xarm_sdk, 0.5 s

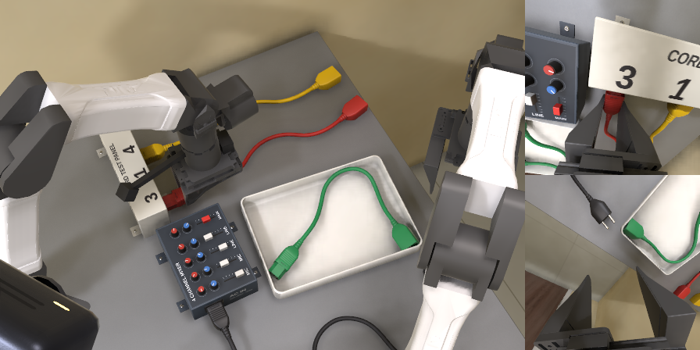R 400 -292 118, -1 2 -100, -3 100 2, 75. L 310 125 30, 2 -2 -100, 70 72 0, 25. Camera -198 -225 1120, 46 19 -87, 33 -94 -3
right.set_servo_cartesian([400.0, -292.4, 118.2, 178.9, -0.6, -178.4])
right.set_gripper_position(850)
left.set_servo_cartesian([310.0, 125.5, 30.0, -180.0, 2.0, 136.0])
left.set_gripper_position(278)

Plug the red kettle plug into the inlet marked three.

left.set_servo_cartesian([306.2, 129.3, 29.5, -179.8, 1.7, 136.5])
left.set_gripper_position(165)
